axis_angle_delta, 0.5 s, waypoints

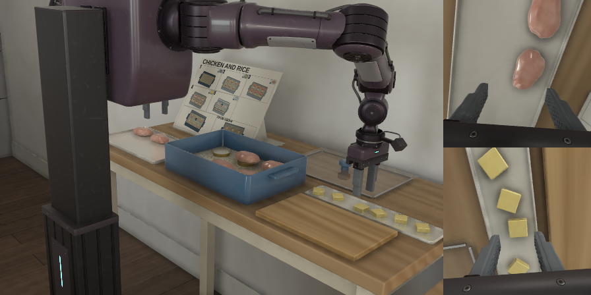R 471 -393 62, 0 0 -100, -100 8 0, 44. L 397 389 115, 0 0 -100, 99 15 0, 76. Base. Camera -621 -1003 560, 66 68 -31, 73 -69 2

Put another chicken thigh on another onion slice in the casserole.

right position: 0.0 0.0 0.0
left position: 1.8 10.5 -0.9; rotation: -0.03 -0.04 1.00 2.4
base: 0.0 0.0 0.0
